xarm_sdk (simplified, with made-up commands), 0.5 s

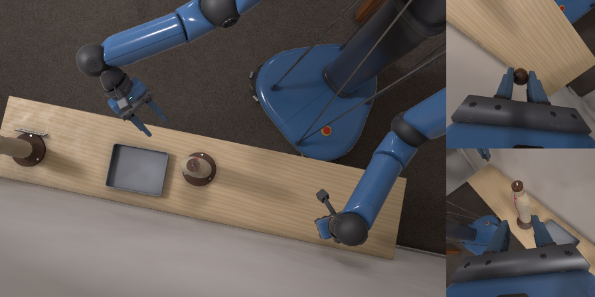R 651 -190 344, -6 76 -65, 100 8 0, 45. L 442 309 209, 0 0 -100, -94 35 0, 28. Base. Camera 609 40 1389, -5 -7 -100, -78 62 0
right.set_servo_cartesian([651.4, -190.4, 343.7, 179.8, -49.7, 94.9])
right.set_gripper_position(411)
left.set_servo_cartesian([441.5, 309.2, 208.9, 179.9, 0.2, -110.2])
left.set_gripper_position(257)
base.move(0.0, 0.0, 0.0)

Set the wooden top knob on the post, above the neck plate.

right.set_servo_cartesian([651.6, -190.4, 344.3, 179.8, -49.7, 95.0])
left.set_servo_cartesian([452.3, 294.7, 213.9, 179.9, 0.2, -108.7])
left.set_gripper_position(109)
